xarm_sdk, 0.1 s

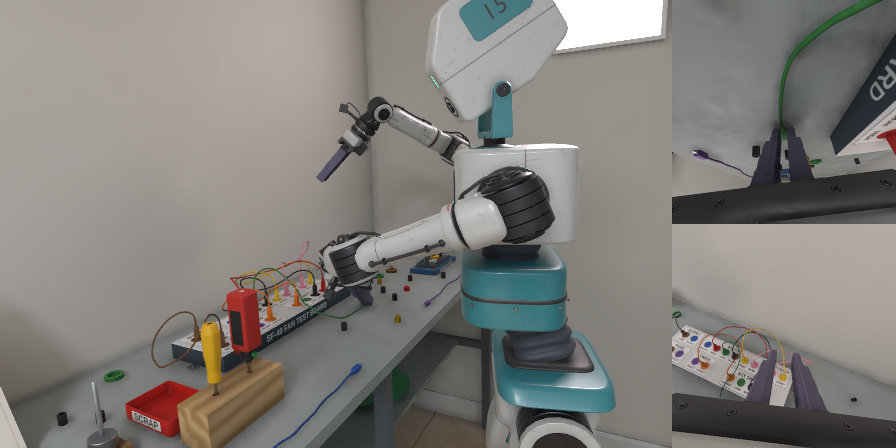R 545 -339 1234, 71 1 -71, 1 -100 0, 24. L 417 -285 867, -15 -69 -70, 98 -21 0, 11. Base. Camera 115 989 1324, 28 -94 -17, -96 -28 -6
right.set_servo_cartesian([544.8, -339.1, 1234.4, -179.7, -44.9, 0.6])
right.set_gripper_position(159)
left.set_servo_cartesian([416.7, -285.0, 867.0, 180.0, 45.2, 77.9])
left.set_gripper_position(73)
base.move(0.0, 0.0, 0.0)

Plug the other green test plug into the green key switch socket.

right.set_servo_cartesian([545.2, -339.4, 1234.1, -179.7, -44.8, 0.6])
right.set_gripper_position(162)
left.set_servo_cartesian([417.6, -285.1, 865.0, 179.8, 45.1, 77.9])
left.set_gripper_position(0)
